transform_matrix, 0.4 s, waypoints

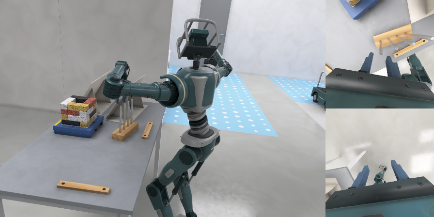R 276 -720 294, 1 0 -100, -86 -51 -1, 63. L 358 272 254, 1 0 -100, -27 -96 -1, 36. Base. Camera -660 1309 794, 52 -77 -37, -80 -59 8
right matrix: 0.514 -0.858 0.010 0.276 -0.858 -0.514 -0.004 -0.720 0.009 -0.007 -1.000 0.294; gripper: 0.063
left matrix: 0.963 -0.268 0.012 0.358 -0.268 -0.963 0.003 0.272 0.011 -0.006 -1.000 0.254; gripper: 0.036
base: 0.000 0.000 0.000

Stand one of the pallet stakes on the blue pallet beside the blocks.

left matrix: 0.963 -0.268 0.006 0.357 -0.268 -0.963 0.013 0.268 0.002 -0.014 -1.000 0.202
